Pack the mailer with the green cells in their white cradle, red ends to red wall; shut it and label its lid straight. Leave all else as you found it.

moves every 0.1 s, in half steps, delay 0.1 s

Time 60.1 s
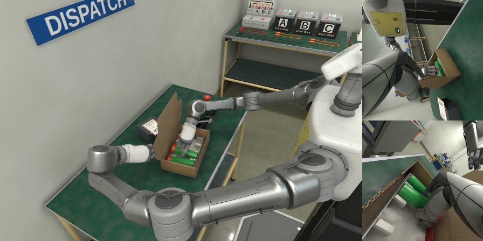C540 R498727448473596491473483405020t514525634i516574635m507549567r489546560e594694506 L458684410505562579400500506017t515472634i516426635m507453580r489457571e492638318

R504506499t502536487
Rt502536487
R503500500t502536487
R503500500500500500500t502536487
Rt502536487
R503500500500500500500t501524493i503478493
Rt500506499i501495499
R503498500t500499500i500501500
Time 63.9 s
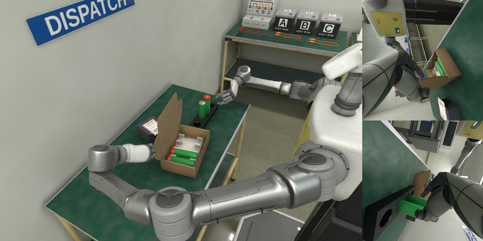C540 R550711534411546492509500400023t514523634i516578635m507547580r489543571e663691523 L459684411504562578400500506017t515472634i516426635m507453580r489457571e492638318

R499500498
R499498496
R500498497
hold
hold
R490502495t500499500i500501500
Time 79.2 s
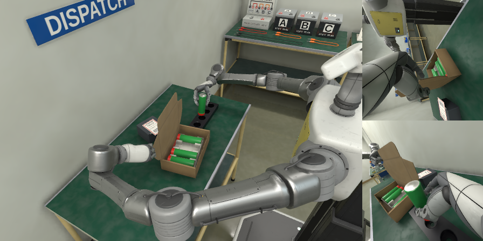C540 R525701517500561421400492494018t515527634i516576635m507547569r489545561e630678531 L459684410505562579400500506017t515472634i516426635m507453580r489457571e492638318

R494450431526482552500t503535487m500501499r499501499
R490464424529480552500t503535487
R489478420529480549500t503535487r500501500
R489488420532480546500t503535487
R486498420535480544500t503535487
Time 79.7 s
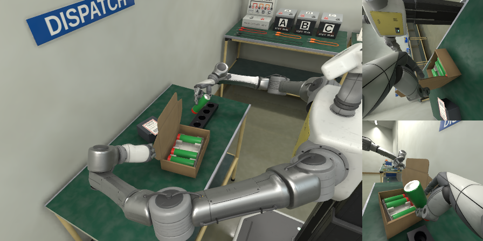C540 R521691500480576438416454471019t515527634i516576635m507549568r489546560e633685528 L459684410505562578400500506017t515472634i516426635m507453580r489457571e492638318

R483504419538480541500t503535487
R483512419541480538500t503535487
R482518421546482535500t503535487e469518482
R480526422547482530500t503535487e463510485
R478532426550482528500t503535487
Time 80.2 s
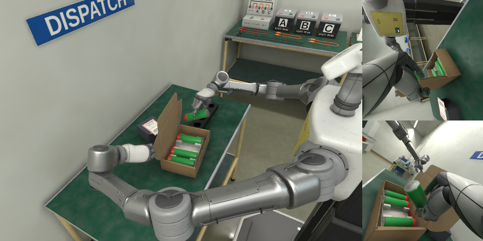C540 R515694479459584464445446437019t515527634i516575635m507549568r489547560e628691524 L458684410505562578400500506017t515472634i516426635m507453580r489457571e492638318

R478542432554482522500t503535487
R476550436554482517500t503535487
R473558444554484511500t503535487
R474564454553486507500t502535487
R479558470545488503500t502535487
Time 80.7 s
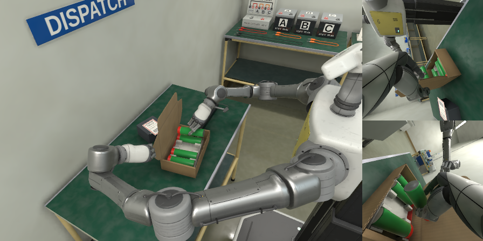C540 R507708462446584498466476409019t515527634i516576635m507549568r489547560e615688522 L458684410504562578400500506017t515472634i516426635m507453580r489457571e492638318

R485546486531492502500t502535487
R495528497518496500500t502535487
R500508500t502535487
Rt502535487
Rt502535487
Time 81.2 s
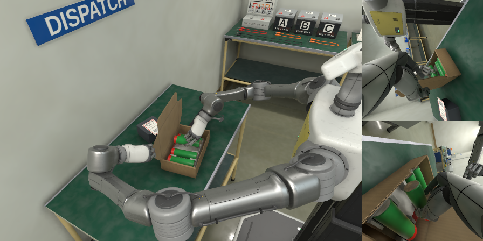C540 R503719459444581517472501404019t515527634i516576635m507549568r489547560e607686520 L458684410505562579400500506017t515472634i516426635m507453580r489457571e492638318

Rt502535487
Rt502535487
R504498502t502535487
Rt502535487
Rt502535487
Rt502535487
Rt502535487
Rt502535487
Rt502535487
R504502502t502535487
R503510503500500503500t502535487
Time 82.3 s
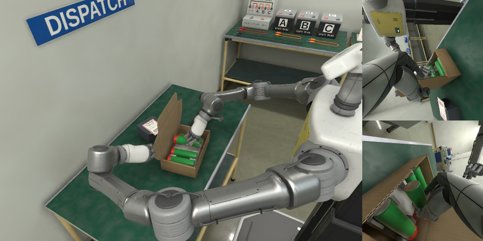C540 R503719459444581516472500404019t515527634i516576635m507549568r489547560e607686520 L458684410505562579400500506017t515472634i516426635m507453580r489457571e492638318

R503522503t502535487
R504532502500502503500t502535487
R503532500t502535487
R504526499t502535487
R504514499t502535487
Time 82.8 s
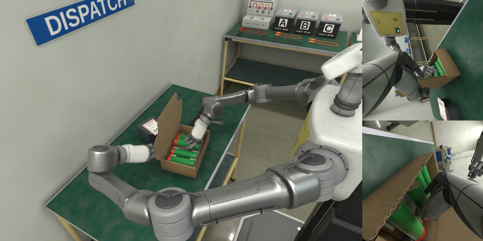C540 R503726460443581517471500404019t515527634i516576635m507549568r489547560e609690518 L458684410505562579400500506017t515472634i516426635m507453580r489457571e492638318

R504506499t502535487
R502504499t502535487
R502502499t502535487 L503498500
Rt502535487
Rt502535487
